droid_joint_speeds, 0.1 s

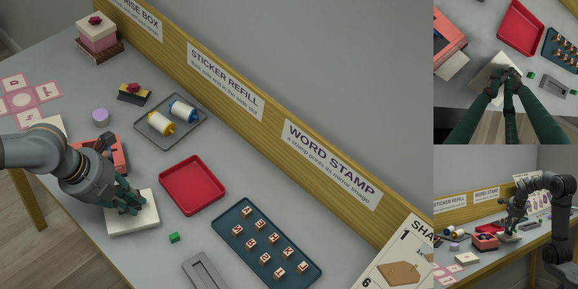R joints 24 -5 -6 116 -18 48 88, 559 -205 876, 45 -22 -87, 78 -39 50, 21. Torso joints 511. Base. Camera 246 -732 1884, 45 41 -79, 73 -69 5

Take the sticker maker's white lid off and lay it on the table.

[0.00, 0.01, 0.02, 0.04, 0.02, -0.07, 0.02, 0.91, 0.000, 0.000, 0.000, 0.00]
